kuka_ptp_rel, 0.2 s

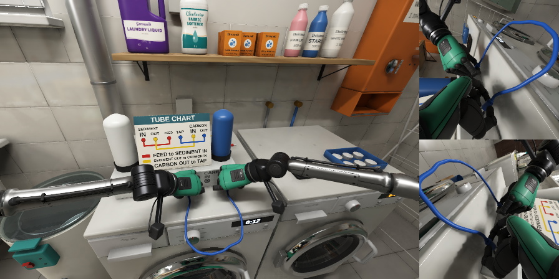R joints 90 66 -98 110 91 -29 -61, 539 -170 21, 56 -2 -83, 4 100 0, 3, tips 17 33 106, 19 58 107, 7 45 63, -10 43 56, -22 42 51. L joints 95 33 -103 104 53 -33 -9, 538 -40 20, 57 2 -82, -3 100 0, 3, tips 18 -34 106, 19 -58 107, 6 -45 63, -10 -43 56, -22 -42 51. Torso joints 227. Base. Camera 157 -19 452, 84 -19 -50, -21 -98 3

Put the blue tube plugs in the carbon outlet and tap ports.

R: PTP_REL {A1 0.10, A2 -0.62, A3 0.36, A4 -1.05, A5 1.80, A6 -1.20, A7 -1.67}
R: GRIP(0.0)
L: PTP_REL {A1 1.18, A2 -0.29, A3 -0.82, A4 -1.22, A5 5.01, A6 1.14, A7 -3.14}
L: GRIP(0.0)
